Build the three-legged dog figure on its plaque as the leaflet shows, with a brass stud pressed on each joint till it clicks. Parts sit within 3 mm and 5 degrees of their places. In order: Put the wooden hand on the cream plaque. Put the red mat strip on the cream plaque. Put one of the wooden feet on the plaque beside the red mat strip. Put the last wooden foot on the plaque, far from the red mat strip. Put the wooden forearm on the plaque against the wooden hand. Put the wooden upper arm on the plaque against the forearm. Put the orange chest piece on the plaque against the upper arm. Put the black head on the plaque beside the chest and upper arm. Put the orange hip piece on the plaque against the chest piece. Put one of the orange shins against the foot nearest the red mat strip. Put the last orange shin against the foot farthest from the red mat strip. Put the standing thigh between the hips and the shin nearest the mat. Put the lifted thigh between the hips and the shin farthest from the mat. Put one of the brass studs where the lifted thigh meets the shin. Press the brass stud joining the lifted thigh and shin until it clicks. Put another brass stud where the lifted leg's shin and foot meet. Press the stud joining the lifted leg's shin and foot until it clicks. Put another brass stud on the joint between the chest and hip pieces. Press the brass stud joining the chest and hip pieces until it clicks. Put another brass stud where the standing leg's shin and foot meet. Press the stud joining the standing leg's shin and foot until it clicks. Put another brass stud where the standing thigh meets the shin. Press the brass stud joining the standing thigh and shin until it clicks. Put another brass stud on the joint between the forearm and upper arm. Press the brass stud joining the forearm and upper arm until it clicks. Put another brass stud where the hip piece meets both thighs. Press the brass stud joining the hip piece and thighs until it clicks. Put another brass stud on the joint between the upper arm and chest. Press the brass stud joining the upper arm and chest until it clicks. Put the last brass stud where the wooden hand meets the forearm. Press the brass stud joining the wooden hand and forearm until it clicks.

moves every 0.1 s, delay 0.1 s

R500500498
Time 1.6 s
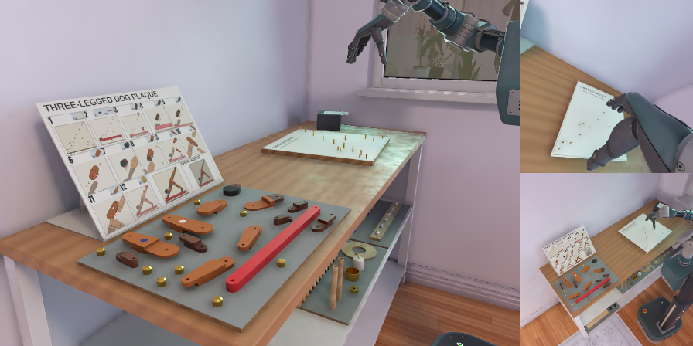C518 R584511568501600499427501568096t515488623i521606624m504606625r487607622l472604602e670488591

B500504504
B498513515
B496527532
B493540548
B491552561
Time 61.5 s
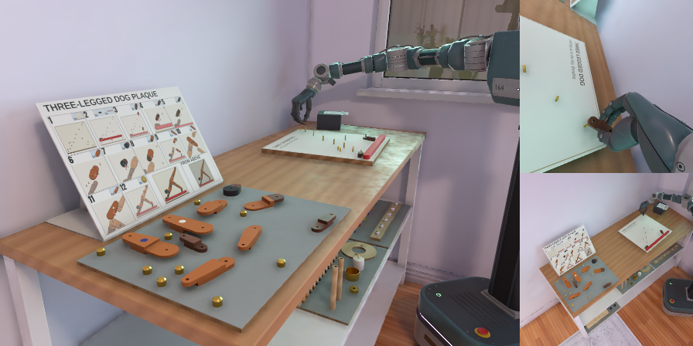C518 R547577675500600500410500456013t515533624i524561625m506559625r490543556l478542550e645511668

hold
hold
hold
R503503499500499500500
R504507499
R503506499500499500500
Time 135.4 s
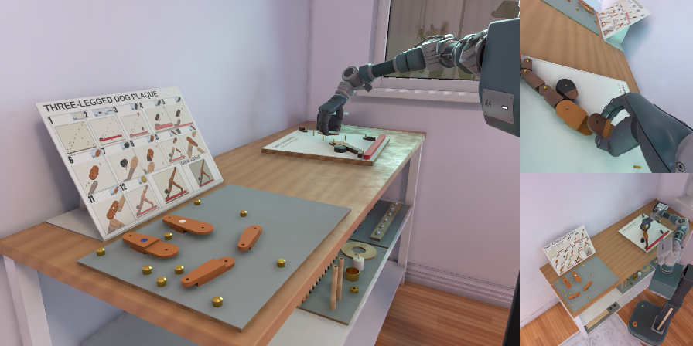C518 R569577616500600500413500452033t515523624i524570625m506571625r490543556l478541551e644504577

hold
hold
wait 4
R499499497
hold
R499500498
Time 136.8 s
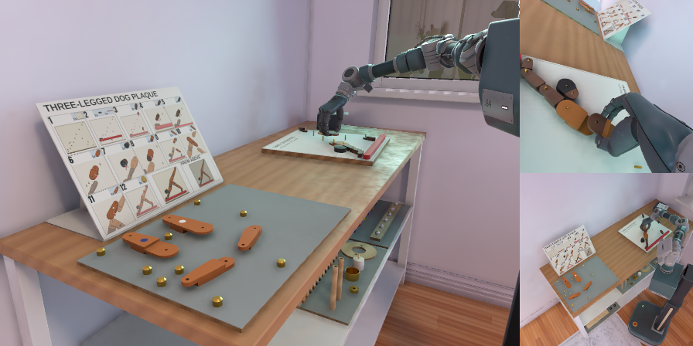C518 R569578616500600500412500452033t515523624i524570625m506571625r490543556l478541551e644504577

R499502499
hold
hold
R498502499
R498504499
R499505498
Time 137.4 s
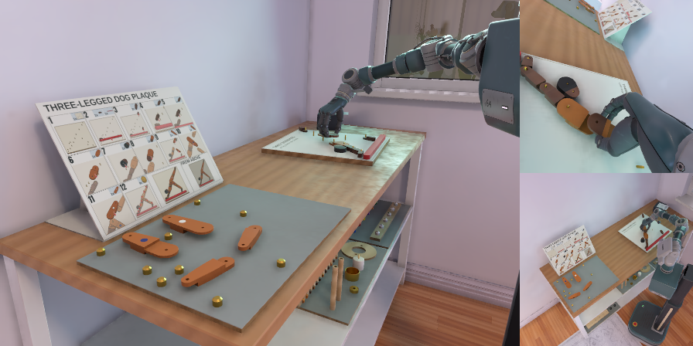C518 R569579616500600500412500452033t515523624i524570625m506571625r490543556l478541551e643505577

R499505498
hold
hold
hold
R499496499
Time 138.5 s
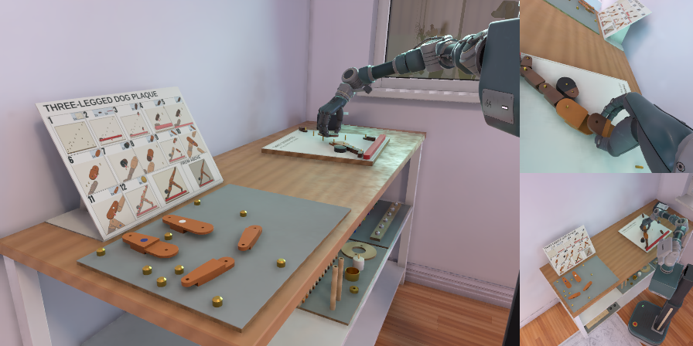C518 R569578616500600500413500452033t516523624i524570625m506571625r490543556l478541551e644504577

R500503498
R499505498
R499505498t500524493m500489497l500501500
R499505498
hold
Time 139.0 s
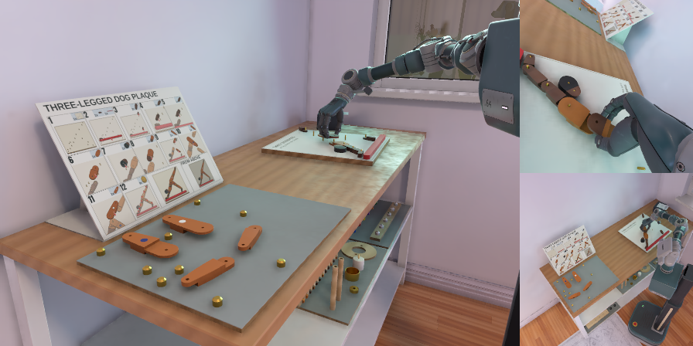C518 R569580616500600500413500450033t515523624i524570625m507571625r490543556l478542551e643505577

hold
hold
R499504498
R499508498
R499511498
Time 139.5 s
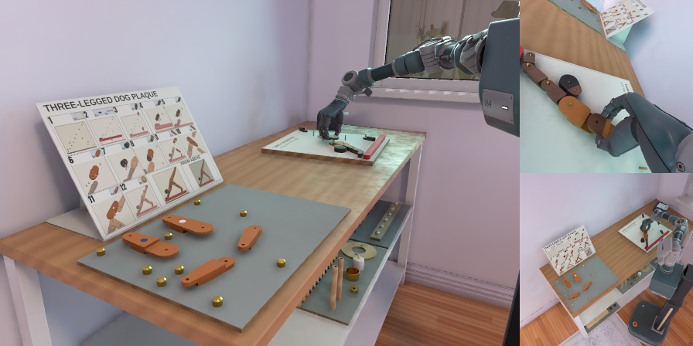C518 R570582616500600500413500450033t515523624i524570625m507571625r490543556l478542551e643506577

R499511499
hold
R499503498
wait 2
Rt501512498i499494499m499494499
Rt501500500i500499500m500499500
Rt500499500i500501500m500501500
Rt500499500i500502500m500502500
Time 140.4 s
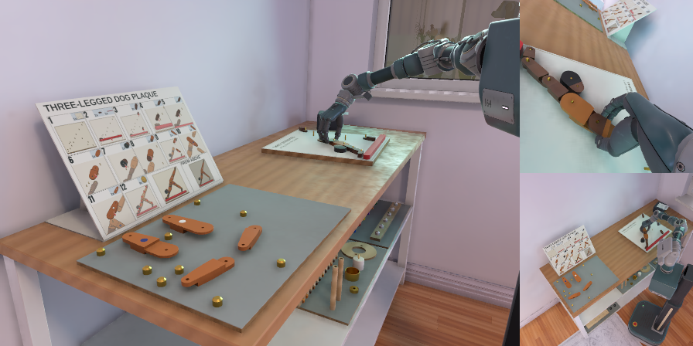C518 R569585616499600500413500450036t515521625i524571625m507572626r490543556l478542551e642507577

Rt500499500i500503500m500503500
Rt500498500i500503500m500503500
Rt500495500i500505500m500504500r500499504l501498502
Rl500499503
Rt500498500i500502500r500498507l501498506
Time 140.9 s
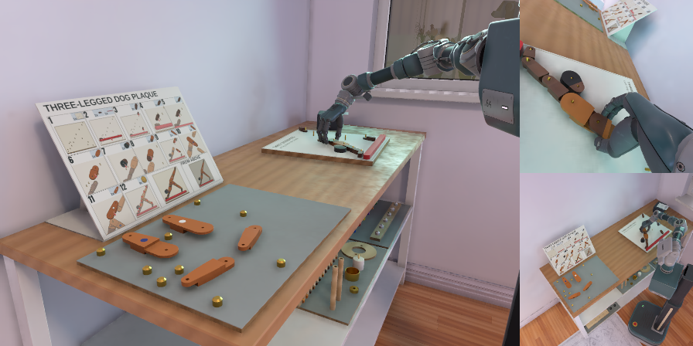C518 R569585616500600500413500450045t515517625i524576625m507577626r490542558l478541552e642507577

Rr500500504l500500504
Rr500501503
R499498499r500500502l500500502
R499492498
R499481498
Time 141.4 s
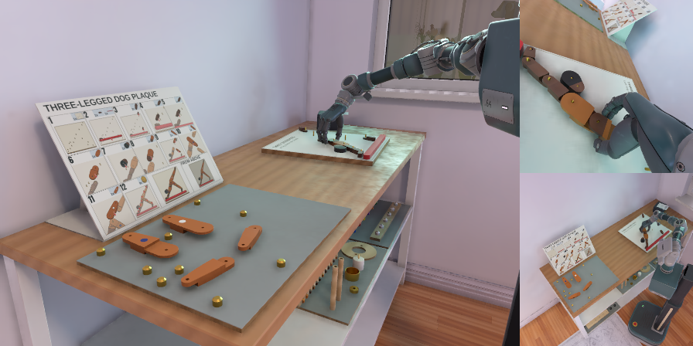C518 R570584616500600500413500450047t515516625i524577625m507578626r490542564l478540558e642506577

R494474489500502500500r500499501l501500501
R485472474500504500500
R476479457500505499500r500499501e512489499
R470488447500506499500l500499501
R467496443500507500500r500500501
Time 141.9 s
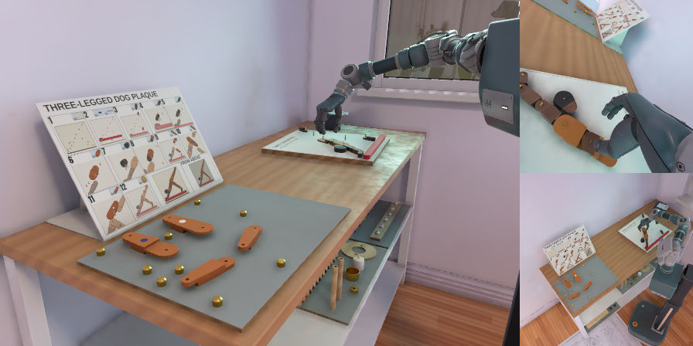C518 R563573604500600500411500455047t515516625i524577625m507578626r490540565l479540559e648499576

R467500442500507500500
R466501440500507500500
R466501440499507500500
R466500441499507500500
R466500441500507500500
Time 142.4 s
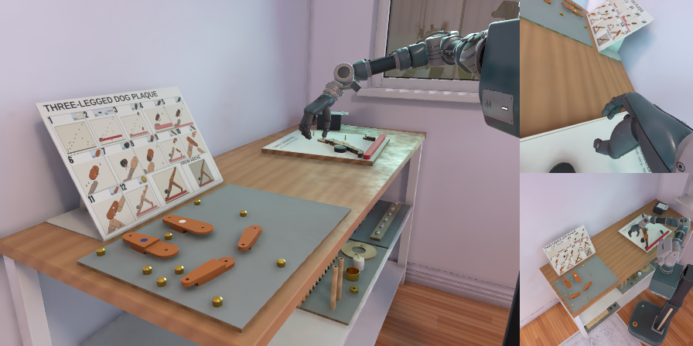C518 R547573575500600500406500466047t515516625i524577625m507578626r490540566l478539560e644503577

R467500440500507500500
R468500439500507500500
R469501439500507500500
R470501439500507500500
R471501439500507500500e462528491
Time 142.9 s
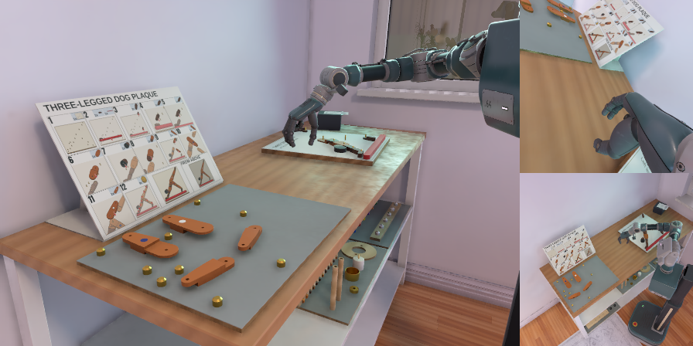C518 R531573545500600501403500477047t515516625i524577625m507578626r490540566l478539560e628520575

R473501438500507500500
R474501438500507500500
R476502437500507500500
R477501437500507500500
R478501436500507500500
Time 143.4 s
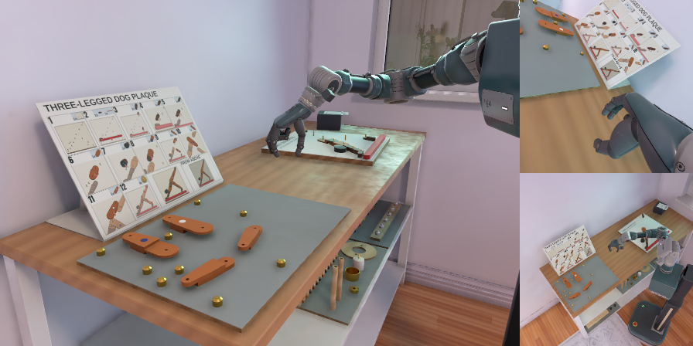C518 R518573514500600500401500489047t515516625i524577625m507578626r490540566l478539560e603535564

R480501436500507500500
R481501435500507500500e457515462
R483501435500507500500e459511459
R483501434500506500500
R484501434500506500500
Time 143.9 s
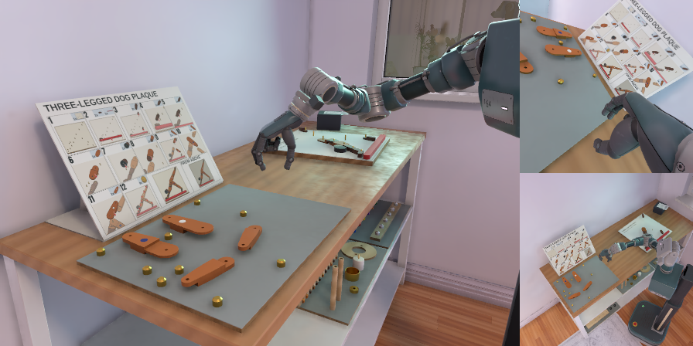C518 R509573481500600500400500502047t515516625i524577625m507578626r490540566l478539560e579543541

R484501434500507500500
R485501435501507500500
R485502435501507500500e474498445
R485502435500506500500e478494444
R485503435500506500500e482493442
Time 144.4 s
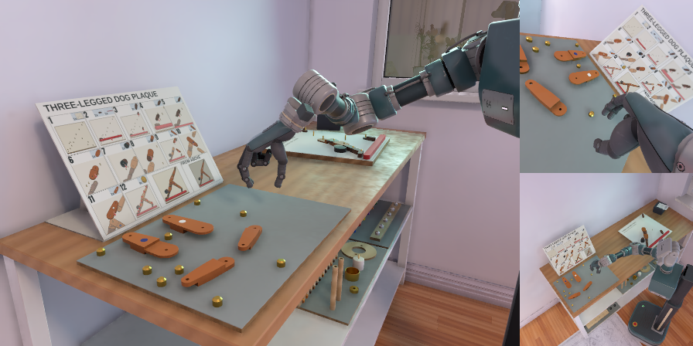C518 R501573448500600501401500513047t515516625i524577625m507578626r490540566l478539560e563544510

R486507439500506500500e487492445
R488514447500506500500e489486454
R490519462e492483473
R494522479500503501500e495487490
R497519493e498495502
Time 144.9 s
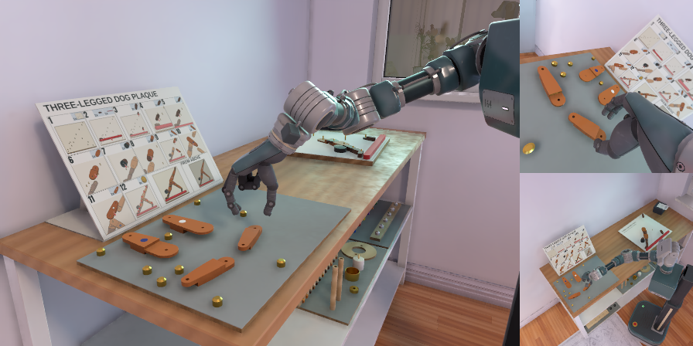C518 R496578423501600501402500522047t515516625i524577625m507578626r490540566l478539560e558537488

Re499499506
hold
hold
hold
R498502499
R498503499t500503500i500497500m500496500
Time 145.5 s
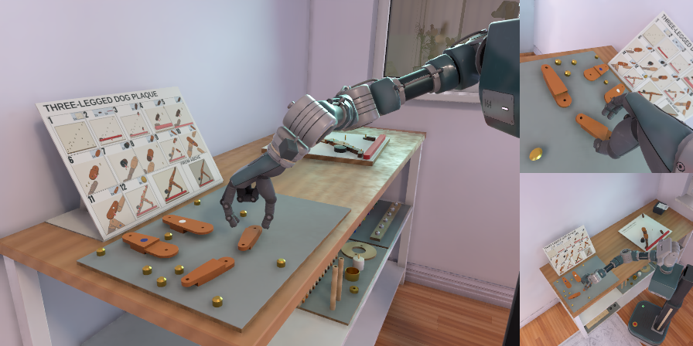C518 R495581422500600501403500523047t515516625i524577625m507578626r490540566l478539560e558536488

R499509498i500498500m500498500e499498506
R499515498t500511498i499495499m499494498r500500498l501501498e498496507
R498518499t500502500i500499500m500498500r501500500l501500500e498496506
R498516500t500508499i500495500m500495499r500500499l500500499e499498506
R499510499t500497501i500500501m500500501r500500501l500500501
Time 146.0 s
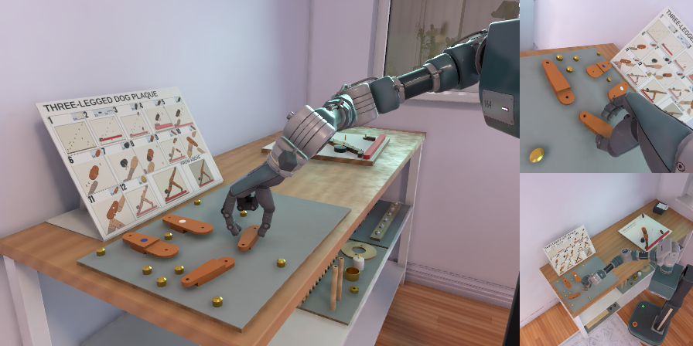C518 R495587422500600501403500523035t515523624i524573625m506572625r490540566l479539559e557535488

R499505499m500501500
Ri500501500
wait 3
R499502499
R499503499
hold
hold
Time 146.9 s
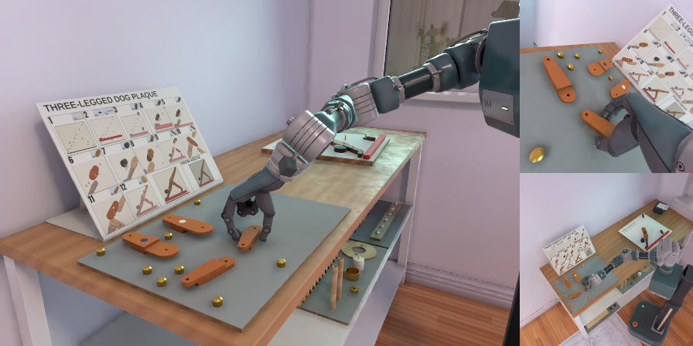C518 R495588422500600501403500523037t515521625i524572626m506573625r490540566l479539560e557535488

R498502499
hold
Rt500507500i500494500m500495500
hold
Rt500506500i500494500m500495500
Rt500506500i500494500m500495500
Rt500500499i500499500m500495500
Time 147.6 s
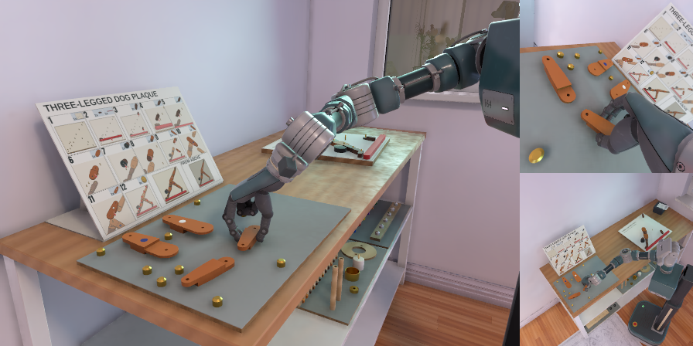C518 R495588422500600501403500523026t515526625i524567626m506568625r490540566l479539560e557535488

Rt500506498i500497499m500498499
Rt501516496i499493498m500495498r500500497l500500498
Rt502524492i499490496m499492496l501500497
R499495499t502524492i498489496m499490496r500500497
R499485499i498488496m499489496r500500497l501501497e496489509
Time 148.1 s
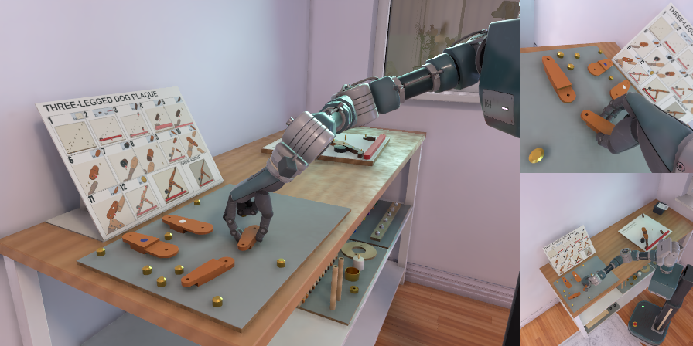C518 R495588422500600501403500523023t515529624i524566625m506567625r490540564l479539557e557535488

R500472504500496500500i498487497r500500497e493481519
R501462511500489500500r500500497l500500498e493478533
R504462526500483499500r500500497l500500498e498482552
R509471542500479499500e506487570
R512485554500478500500r500501497l500501498e514493577
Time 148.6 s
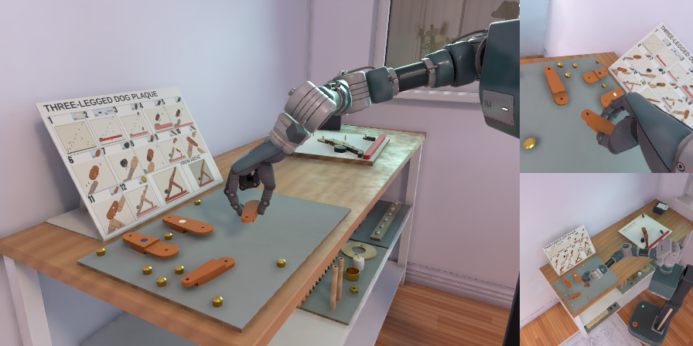C518 R497572429500600501400500507023t515529624i524566626m506567625r490540559l479540554e555526506

R513495555500479500500e522496577
R511500548500482499500
R509501538500486499500r499501499l500501499
R505501524500491500500
R502502511
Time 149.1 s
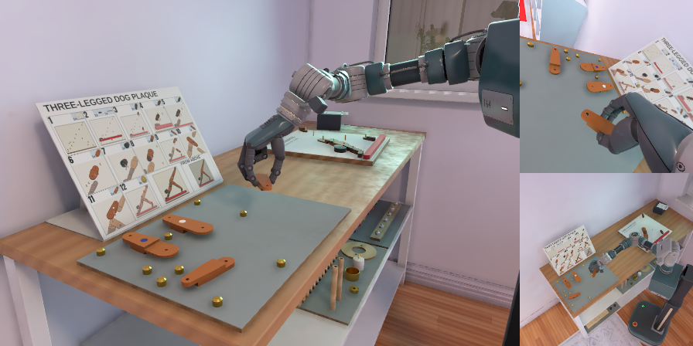C518 R503570453500600501403500476023t515529624i524566626m506567625r490541557l478541552e564525532

R499502502500499499500r500502499l500500499
hold
R498501499
hold
B499498500
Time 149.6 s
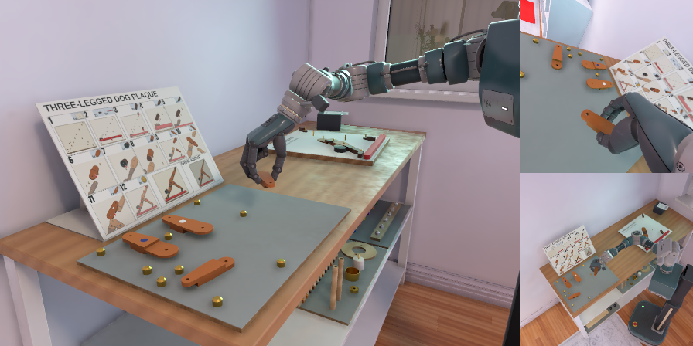C518 R504570455500600500403501474023t515529624i524566626m506567625r490543556l478542551e565525533

B495493500
B490485500
B484476499
B478468499
B473460498
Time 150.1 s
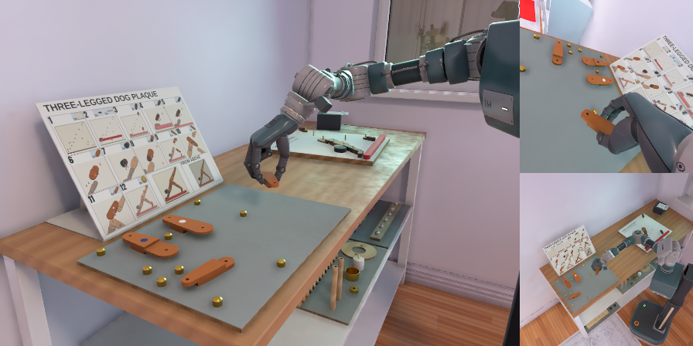C518 R509571461501600501403501474023t515529624i524566626m506567625r490543556l478542551e572525542

B469454498
B465449498
B463446499
B461443499
B460441499
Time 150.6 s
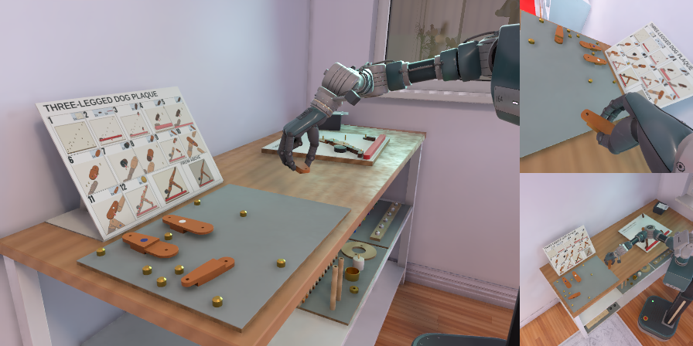C518 R530570486501600500403501474023t515529624i524566626m506567625r490543556l478542551e593525566

B460441499
B460441499
B461443499
B462445499
B465449499
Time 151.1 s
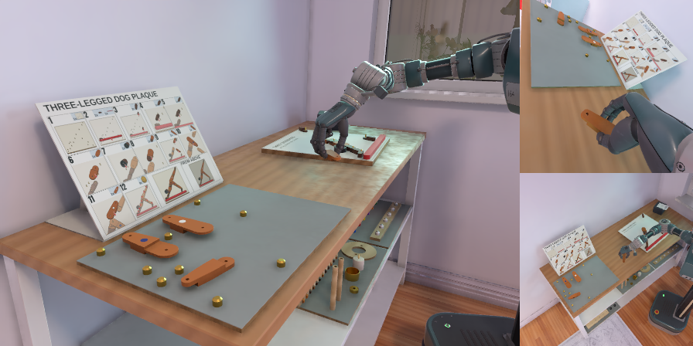C518 R554570514501600500403501475023t515529624i524566626m506567625r490543556l478542551e617525593

B468454499
B473460500
B477466500
B482473500
B486480499
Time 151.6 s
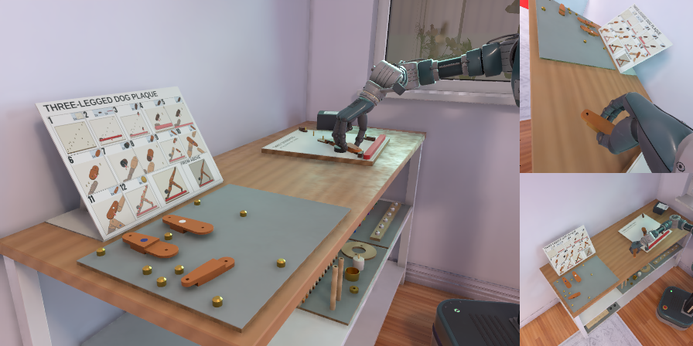C518 R569570532501600500403501475023t515529624i524566626m506567625r490543556l478542551e633525611

B492488500
hold
hold
hold
hold
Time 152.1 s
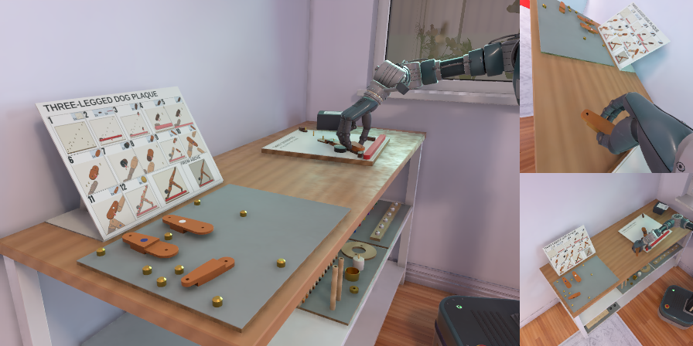C518 R571570534501600500403501475023t515529624i524566626m506567625r490543556l478542551e635525613

hold
hold
hold
hold
R504500511500495500500
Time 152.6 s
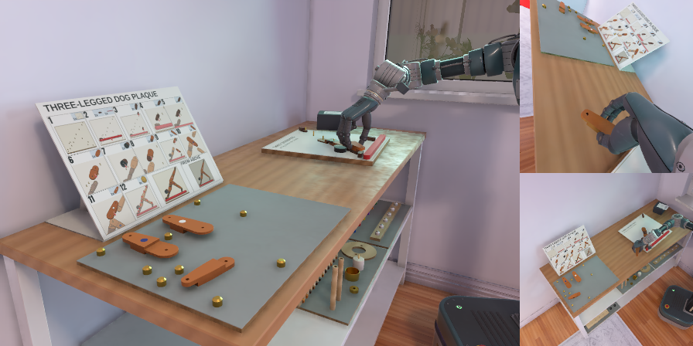C518 R572570535501600500403501475023t515529624i524566626m506567625r490543556l478542551e635525614

R507500524500490500500t502522493i498486495
R511500541500483500500
R514501550500477500500
R516502559500473500500
R517502562500471500500e544489542
